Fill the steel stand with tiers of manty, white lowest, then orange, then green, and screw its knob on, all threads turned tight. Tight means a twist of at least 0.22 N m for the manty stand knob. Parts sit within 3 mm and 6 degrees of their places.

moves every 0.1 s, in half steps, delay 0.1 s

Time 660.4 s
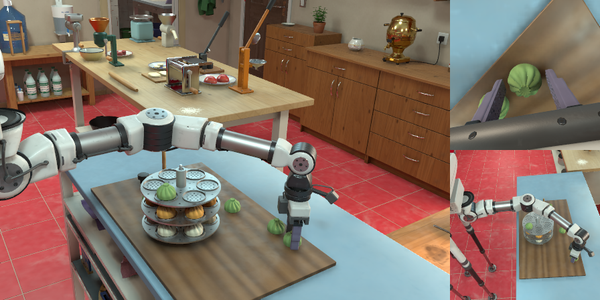C523 R552666502500600500503500400060e463599513

R500502500
hold
hold
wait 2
R496470500
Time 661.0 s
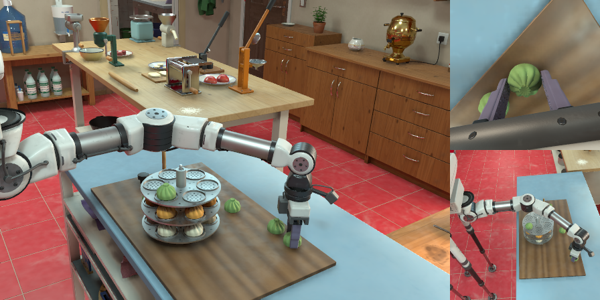C523 R552666502500600500503500400047e463599513

R486438500500498500500
R458414502498496499500
R427412503498494499500
R408418503500492500500
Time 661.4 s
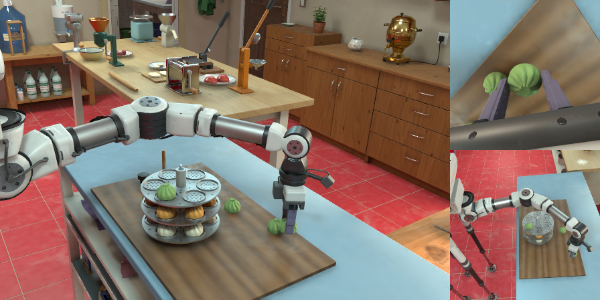C523 R546653502500600500504500400047e459593517

R396428502500492500500
R392432502499492502500
R390434501499492502500e411460550
R390436501499492502500
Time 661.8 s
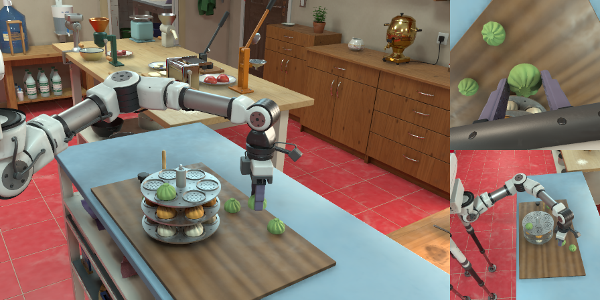C523 R524638502501600500510500400047e442581531

R389440502499492502500
R385446502499494502500
R386458500499496502500
R404474502499496502500
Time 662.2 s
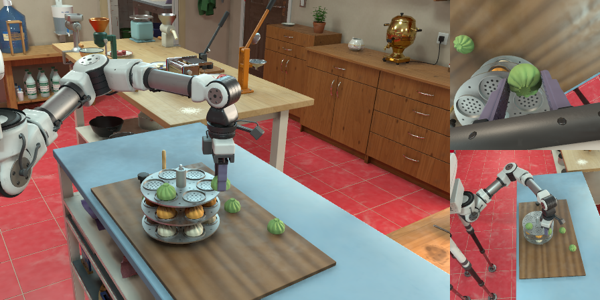C523 R501626502501600501515501401047e421573539

R428486501
R460494500
hold
hold
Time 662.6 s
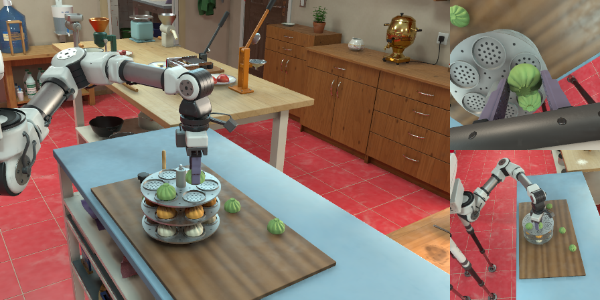C523 R488624502500600500516500401047e407570542

hold
R498524499
R498546499
R498550499
